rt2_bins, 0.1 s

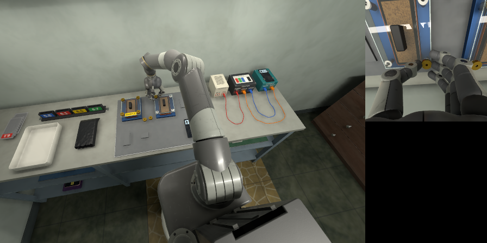R 776 38 70, 0 0 -100, 32 95 0, 21, tips 0 -22 175, 30 16 176, 0 22 178, -30 16 177. Camera 5 130 893, 50 -20 -84, -36 -93 0

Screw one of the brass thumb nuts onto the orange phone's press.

0 128 128 128 128 128 89 246 128 128 128 128 128 128 128 127 128 128 128 128
